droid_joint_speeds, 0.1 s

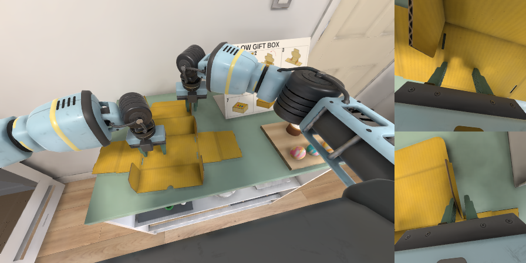R joints 117 13 -86 63 -100 86 -125, 653 -87 72, 13 1 -99, -10 -99 -2, 20. L joints 115 26 -94 99 -97 84 -110, 501 84 15, 1 0 -100, -6 -100 0, 59. Torso joints 357. Base. Head -12 50. Camera 204 -17 454, 63 -13 -76, -21 -98 0

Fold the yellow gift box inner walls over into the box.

[0.19, 0.31, 0.20, 0.57, 0.38, 0.48, 0.24, 0.68, 0.00, -0.01, 0.00, 0.01, 0.00, 0.01, 0.02, 0.46, 0.000, 0.000, 0.000, 0.00, 0.00, 0.00]
